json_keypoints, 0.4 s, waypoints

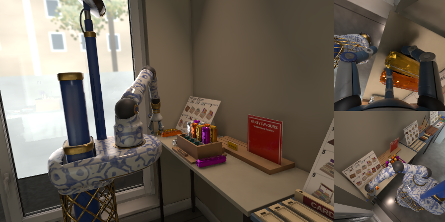R 364 467 25, 1 0 -100, 99 -14 1, 63, tips 0 -39 147, 34 20 147, -34 20 147. Base. Camera -108 -944 449, 36 92 -18, 93 -38 -5
{"arm": {"points": [362.9, 467.1, 145.1, 322.7, 473.0, 24.9, 404.4, 461.2, 25.3], "thumb": [0.0, -39.3, 146.6], "index": [33.8, 19.9, 147.1], "middle": [-34.0, 19.7, 146.8]}, "base": [0.0, 0.0, 0.000]}

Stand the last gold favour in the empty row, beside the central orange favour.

{"arm": {"points": [363.0, 467.2, 144.9, 325.6, 472.9, 24.7, 401.7, 461.8, 25.1], "thumb": [0.0, -39.1, 146.6], "index": [29.8, 16.9, 147.1], "middle": [-30.5, 17.7, 147.3]}, "base": [0.0, 0.2, 0.000]}
